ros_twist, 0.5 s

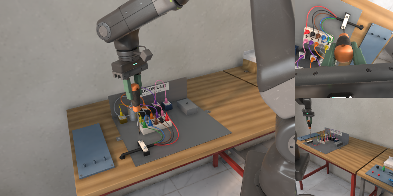R 531 -70 1010, -1 1 -100, 29 96 0, 31. Base. Camera 168 496 1333, 43 -78 -46, -89 -44 -10

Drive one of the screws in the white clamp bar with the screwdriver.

twist: {linear: {x: -0.001, y: -0.003, z: 0.000}, angular: {x: 0.00, y: 0.00, z: 0.00}}
gripper: {position: 0.022}
cmd_vel: {linear: {x: 0.000, y: 0.000}, angular: {z: 0.000}}
